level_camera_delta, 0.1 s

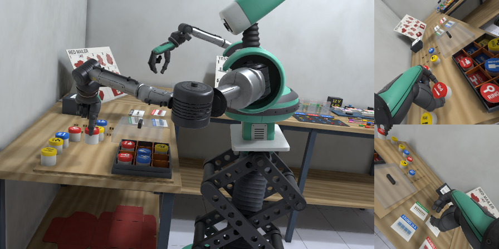R -97 254 1674, -1 100 0, -94 -1 -33, 16, tips 15 31 124, 24 62 125, 6 62 125, -10 40 66, -22 39 59. L -253 376 1113, -1 100 0, 14 0 -99, 25, tips 15 -18 124, 15 -73 125, 7 -44 64, -10 -41 58, -21 -41 52. Camera 1298, 4 28 96, 99 -13 0

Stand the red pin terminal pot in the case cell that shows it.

R500500500500500500501t500501500i500499500m500499500r500500500l500500500 L529494538501482500485t501488498i501512498m500500499r500500500l500500499
